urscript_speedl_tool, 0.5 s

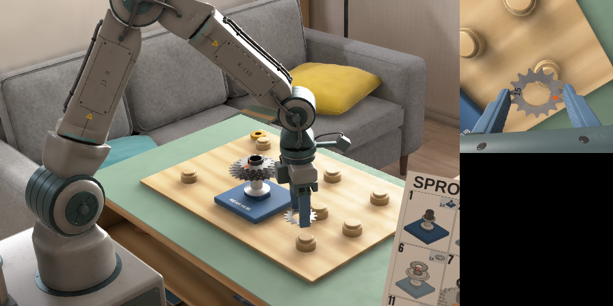R 92 768 1274, 1 100 0, 15 0 -99, 62. Base. Camera 850, -3 44 90, 100 6 0

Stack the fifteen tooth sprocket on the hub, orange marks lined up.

speedl(in_tool([-0.077, -0.219, -0.114, 0.01, -0.01, 1.01]), a=5)
rq_move(135)
set_base([0.000, 0.000, 0.000])
